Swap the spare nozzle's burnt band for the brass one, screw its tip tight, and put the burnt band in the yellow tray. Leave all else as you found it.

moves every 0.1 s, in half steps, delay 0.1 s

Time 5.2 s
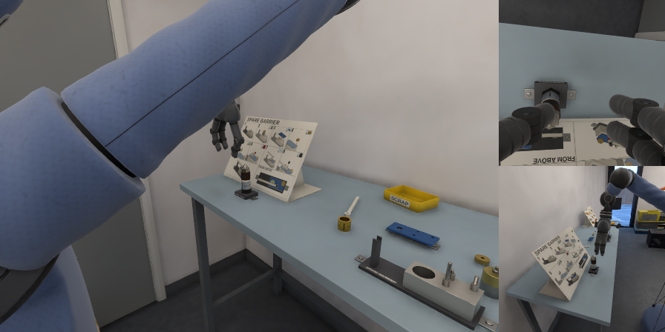C517 R482552482496599516450484585054t500461677i515537678m485537678e529457368

R552502508478568501500e442460533
R541502506482556499500e444466533
R531502505485544496500e454476529
R521502505491530495500e471492525
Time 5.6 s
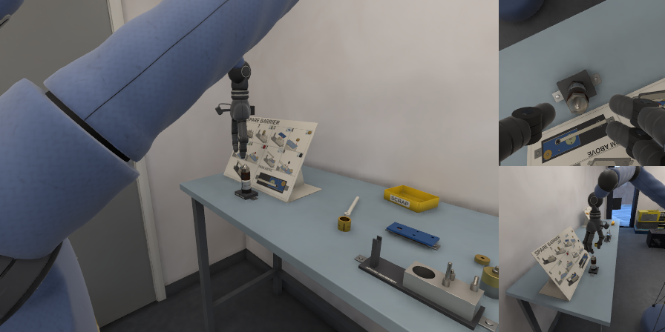C517 R491553483498600504487496599054t500461677i515537678m485537678e520450373

R512500502495518497500e487502518
R504498499498508498500
hold
R496498501
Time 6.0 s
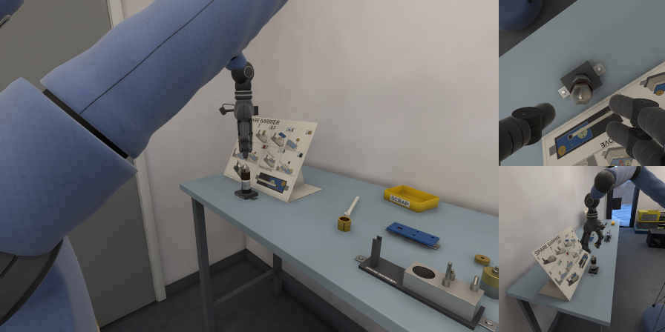C517 R494554483500600500499500600054t500461677i515537678m485537678e516449376

hold
hold
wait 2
R496496499
hold
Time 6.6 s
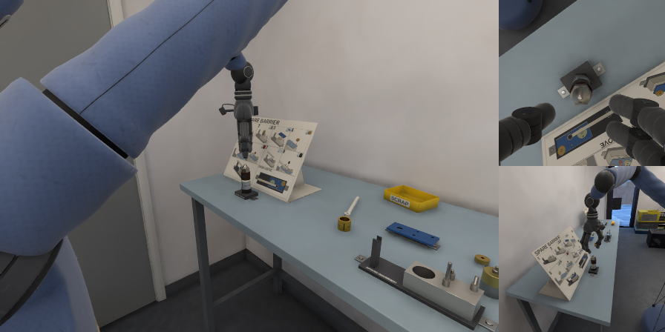C517 R494554483500600500499500600054t500461677i515537678m485537678e516449376

hold
R496498501
hold
R496498501500502500500t500505500i500495500m500495500
R496502501500506500500e495498505
R496508499500512500500t500505500i500495500m500495500e488492504
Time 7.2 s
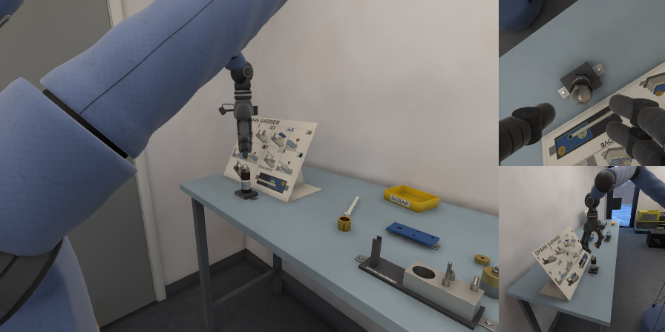C517 R494554483500600500500500600050t500463677i515535678m485535678e515448376

R496516499500518500500t500505499i500496499m500496499e493496505
R496524499500526500500t500502500i500499500m500499500
R496530499500532500500
R498532498500534500500
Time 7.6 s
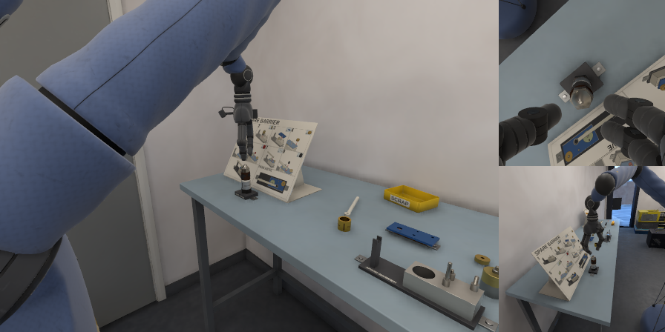C517 R494557483500600500513500599041t500468676i515531678m485531678e515448376

R496528499500532500500
R494526499500526500500
R496528499500516498500
R496528499t500505500i500495500m500495500e506518511
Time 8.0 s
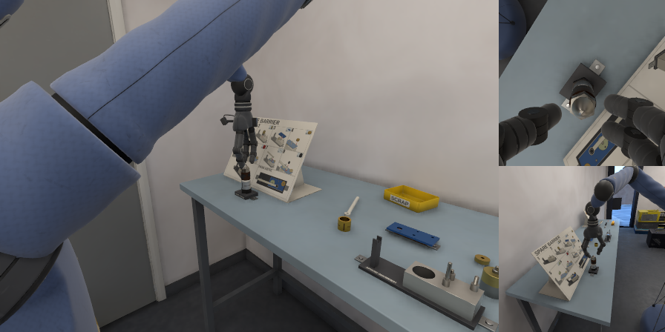C517 R494565483500600500537500593042t500467677i515532678m485532678e520455378

R496526501500502500500e505514509
R496516501i500495500m500495500
R498506498t500505499i500497499m500497499
Rt500501500i500499500m500499500
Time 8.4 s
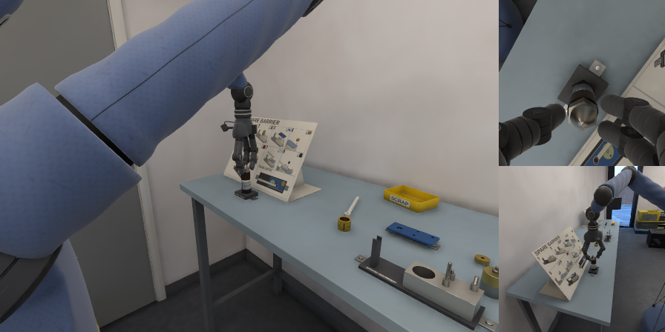C517 R493569483500600500539500592033t500472677i515528678m485528678e520457379

Rt500499500
R496498501t500504500i500496500m500496500
Ri500496500m500496500
Ri500496500m500496500
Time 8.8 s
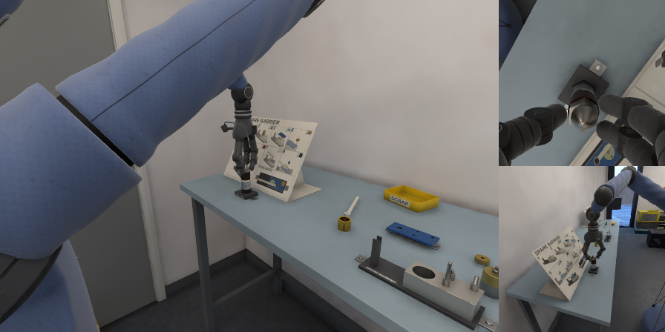C517 R493570483500600500539500592028t500475676i515525678m485525678e521457379

Rt500499500i500496500m500496500
Ri500496500m500501500
Rt500507498i500496499m500496499
Rt500515495i500490497m500490497
Rt500517494i500489496m500487496
Rt500514495m500489496
